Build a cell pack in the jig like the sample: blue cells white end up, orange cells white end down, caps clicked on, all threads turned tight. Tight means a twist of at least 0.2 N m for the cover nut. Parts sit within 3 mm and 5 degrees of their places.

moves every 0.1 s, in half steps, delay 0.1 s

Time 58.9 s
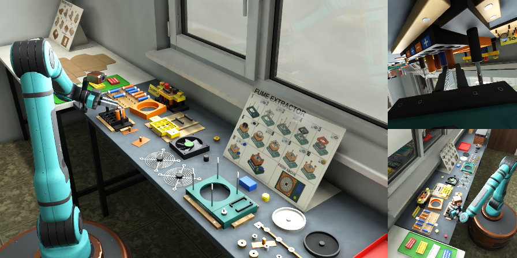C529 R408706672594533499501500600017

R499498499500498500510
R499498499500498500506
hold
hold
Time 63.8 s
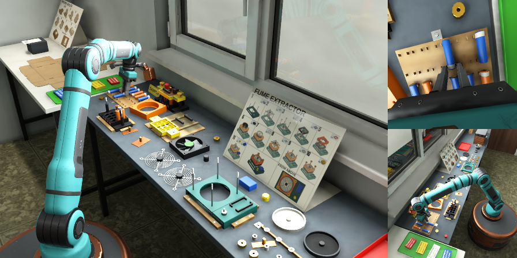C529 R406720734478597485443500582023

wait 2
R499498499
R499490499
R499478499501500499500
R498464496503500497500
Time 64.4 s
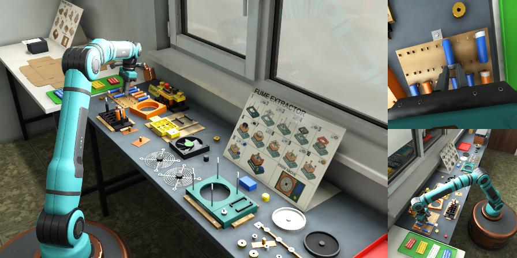C529 R406720734478596485443500582017

R499450486507500490500
R499438469515500478500
R501430449525500464500
R500424429535500448500
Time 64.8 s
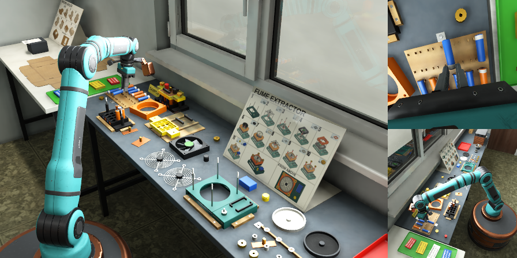C529 R406713731485598490443500582017

R499422412542500436500
R498426401546500429500
R495430393550498424500
R495436387550498424500
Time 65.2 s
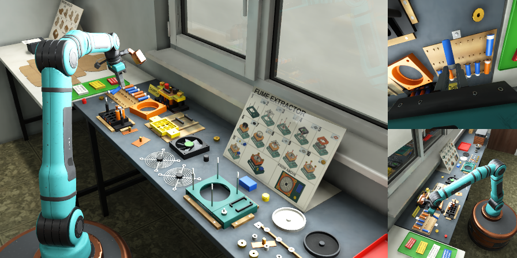C529 R407701718520597513444501583017

R494442386551498427500
R492450384549498428500
R489458384548498430500
R488464386545500430500
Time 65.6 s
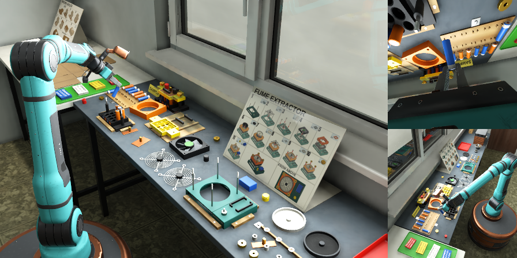C529 R407692699556574538444500583017

R485470392544500434500
R486476403540498442500
R487484426532498453500
R491490448521498468500
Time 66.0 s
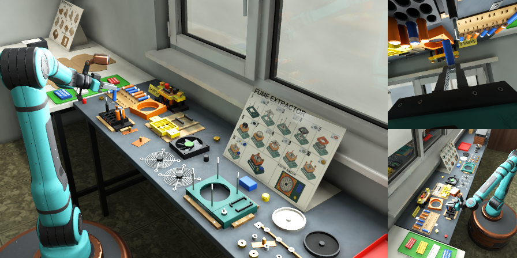C529 R405688682576539552444500583017

R493494472513500482500
R497496486
hold
hold
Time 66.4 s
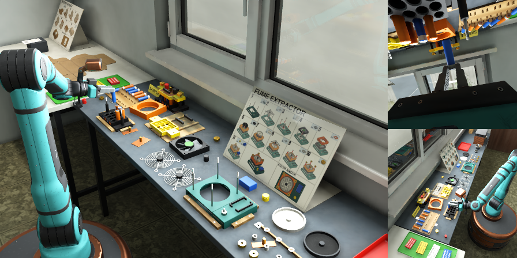C529 R404687677580526555443500582017

hold
R500506497500500497500
R501516499501500496500
R500534500
R499544499
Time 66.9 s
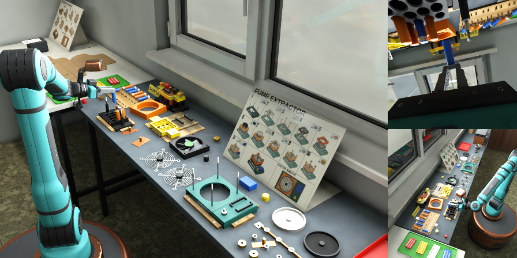C529 R404689677580525555443500582017

R499548499
R498542496
R500532497
R500522497
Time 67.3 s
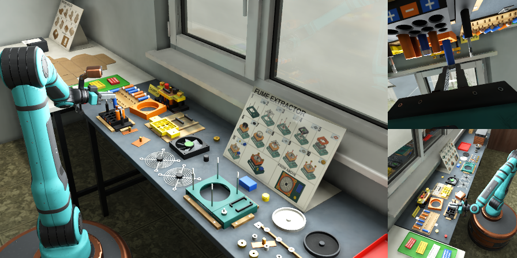C529 R404696677580524555443500582017

hold
hold
hold
hold
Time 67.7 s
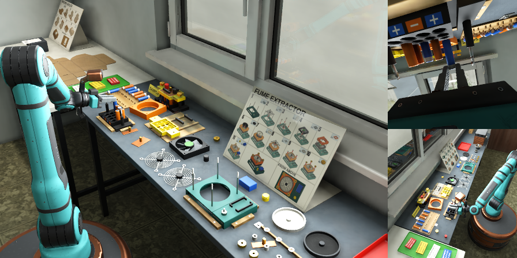C529 R404699677580524555443500582017

R499500499
R499506499
R499510499
R499512499
R500512497
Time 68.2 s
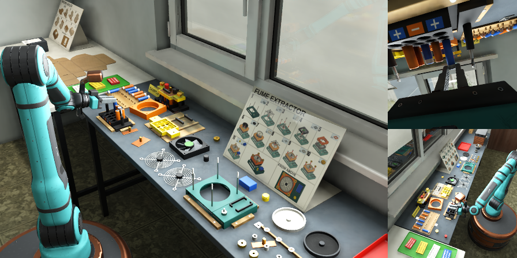C529 R404701677580524555443500582017

R498512496
R498510496
hold
hold
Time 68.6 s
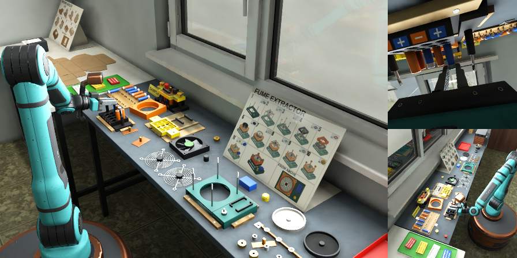C529 R404703677580524555443500582017

R499498499
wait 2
R499498499501500501510
R500498497501500501506
hold
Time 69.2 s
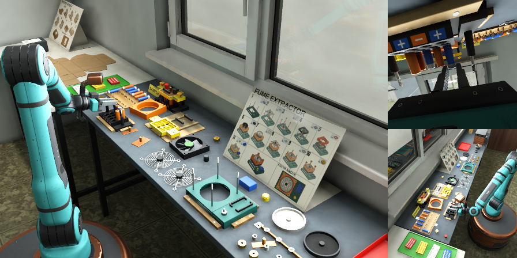C529 R404703677580525555443500582026

hold
R497494500
R496486502497500503500
R493476513492500512500
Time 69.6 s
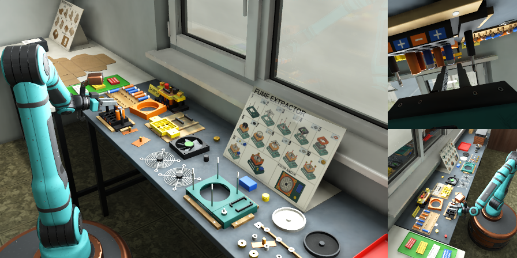C529 R404703677580525555443500582023

R490466532483500525500
R488464557472500539500
R485468581465500552500
R482476597462498560500
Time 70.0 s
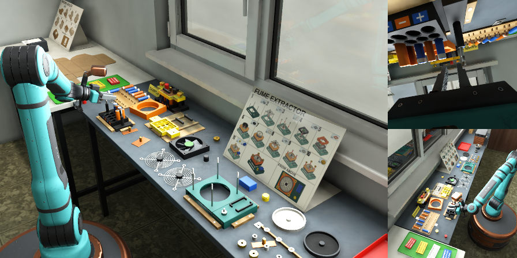C529 R403699683575542551444501583023

R476486609458494564500
R470492613456488566500
R465500606456472560500
R465502595458454551500
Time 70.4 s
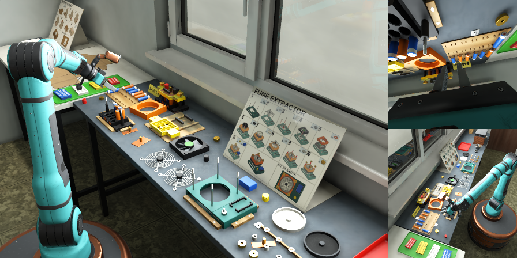C529 R399697703549579536440502580023

R466504575465432538500
R471504558472416528500
R475504545475406518500
R476506538477400514500
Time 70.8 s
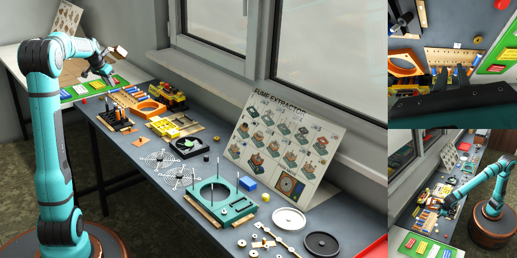C529 R394698714519593532412501548023

R478508536473396508500
R476510535471390506500
R479510535469386501500
R480510536467382497500
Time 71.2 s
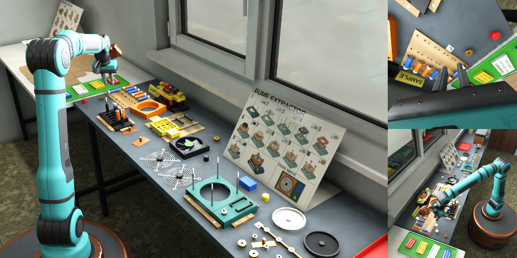C529 R391700720501597524400502498023

R482512535468380490500
R485514535471380484500
R486514536475380480500
R489514536478382477500
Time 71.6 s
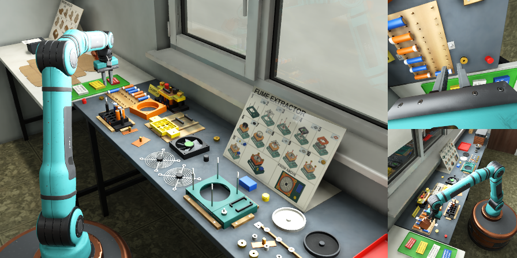C529 R388702726497600505424501436023

R490516537482382472500
R489520539486382471500
R488522540492382468500
R486524539497382468500
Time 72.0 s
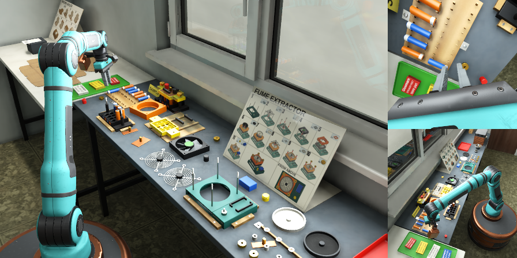C529 R386706733514599499489501401023

R485526535503388470500
R484528529506400476500
R487526520505422483500
R491522513504448490500
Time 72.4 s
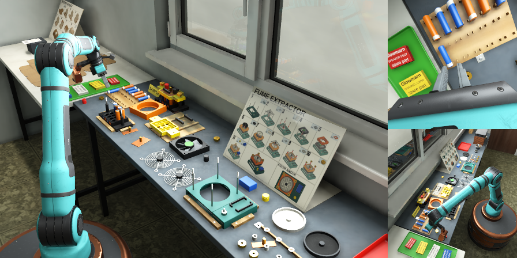C529 R384710738525596511541500409023

R493512507503470494500
hold
hold
hold
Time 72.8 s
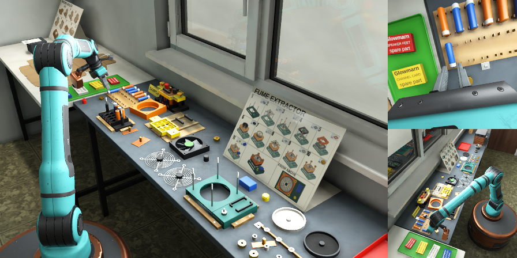C529 R383713740526595517557499418023

hold
R498510496501500501500
R498524496500498503500
R498534496
R498536496
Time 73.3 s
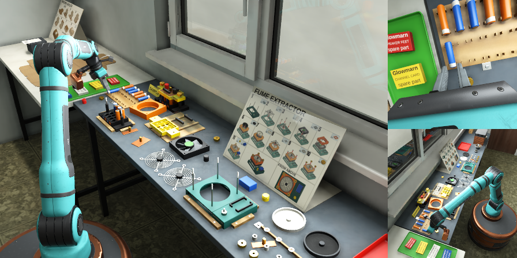C529 R383715740525595518557500418023

R500530497
R499520499
hold
hold
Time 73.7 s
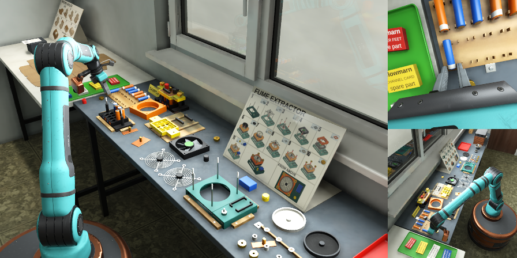C529 R383720739525595518557500418023

hold
R500502497500500500477
hold
R499502499
hold
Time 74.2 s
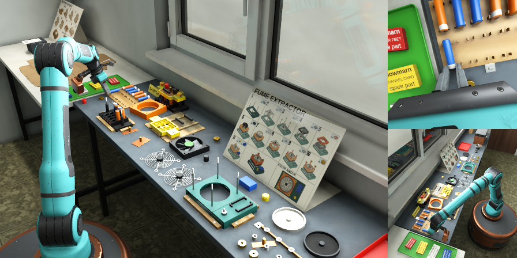C529 R383720739525595517557500418017

R499498499
R499490499
R499476499500502500500
R496460499500506500500
R491444495500520500500
R486430492501542499500
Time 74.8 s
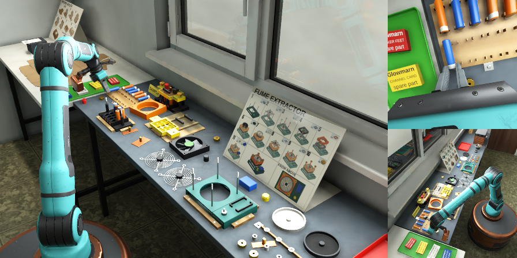C529 R383717739525595517556500417017

R481418482501568499500
R476406473500592500500
R477402457500610500500
R480402441500620500500
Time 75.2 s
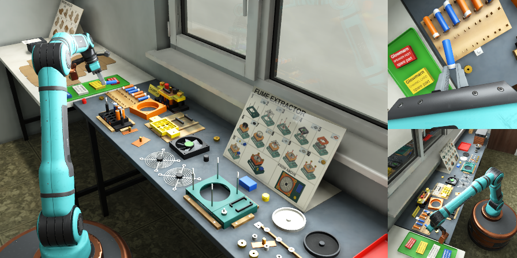C529 R380702736530595504512500401017

R484408426500624500500
R489416414500624500500
R494428405502622504500
R497440402507620510500
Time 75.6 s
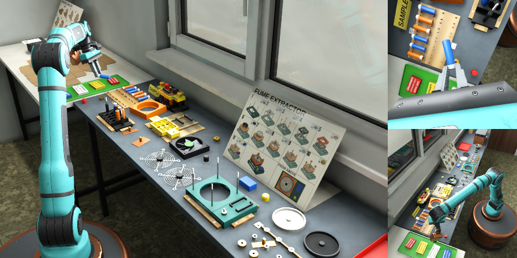C529 R378690725526596486453500412017

R501454404519616518500
R505466409535612521500
R509474416551608522500
R515480421562604516500
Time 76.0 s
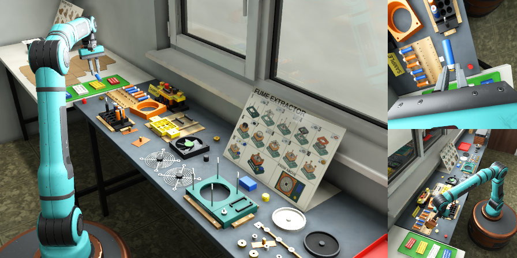C529 R379683710507599487409501459017

R521484424568602508500
R528488425571600500500
R532492429569594490500
R537496433563588482500
